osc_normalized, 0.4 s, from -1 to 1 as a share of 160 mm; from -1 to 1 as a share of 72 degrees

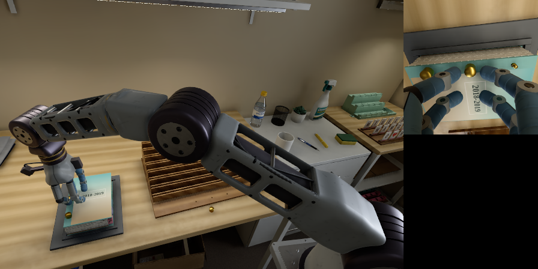R 937 -331 877, -13 -1 -99, 8 -100 0, 23, tips 18 -19 146, 18 20 147, -18 19 147, -18 -19 146. Base. Camera 693 164 1458, -19 -79 -58, -98 16 10

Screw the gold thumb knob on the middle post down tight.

[0.047, -0.073, 0.000, 0.008, 0.000, 0.679, 0.64, 0.000, 0.000, 0.000, 0.000, 0.000, 0.000, 0.000, 0.000, 0.000, 0.000, 0.000, 0.000, 0.000, 0.000, 0.000]
